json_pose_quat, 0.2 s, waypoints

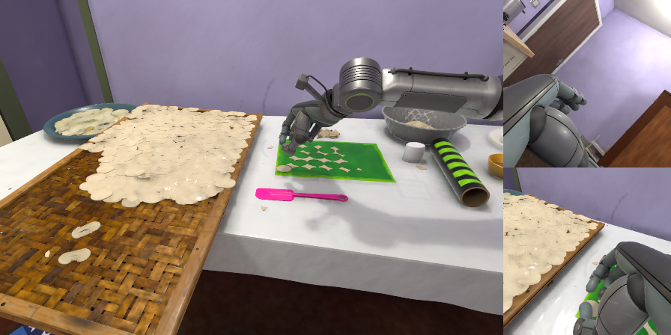R 582 -680 80, 45 11 -88, 25 -97 1, 7, tips 21 38 128, 21 74 130, 8 52 88, -12 48 78, -26 46 71. L 623 321 214, 88 -47 -2, -46 -85 -26, 114, tips 18 13 147, 25 -124 148, 5 -124 149, -15 -125 145, -33 -123 122. Camera 523 -33 412, 18 -84 -51, -98 -20 -1
{"right": {"position": [0.582, -0.680, 0.080], "rotation": [0.027, -0.963, -0.122, -0.239], "gripper": 0.007, "thumb": [0.021, 0.038, 0.128], "index": [0.021, 0.074, 0.130], "middle": [0.008, 0.052, 0.088], "ring": [-0.012, 0.048, 0.078], "little": [-0.026, 0.046, 0.071]}, "left": {"position": [0.623, 0.321, 0.214], "rotation": [0.079, 0.663, -0.263, 0.697], "gripper": 0.114, "thumb": [0.018, 0.013, 0.147], "index": [0.025, -0.124, 0.148], "middle": [0.005, -0.124, 0.149], "ring": [-0.015, -0.125, 0.145], "little": [-0.033, -0.123, 0.122]}}

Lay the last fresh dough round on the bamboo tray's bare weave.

{"right": {"position": [0.543, -0.716, 0.059], "rotation": [0.023, -0.970, -0.119, -0.210], "gripper": 0.008, "thumb": [0.020, 0.038, 0.128], "index": [0.022, 0.073, 0.130], "little": [-0.025, 0.046, 0.071]}, "left": {"rotation": [0.079, 0.662, -0.263, 0.697]}}
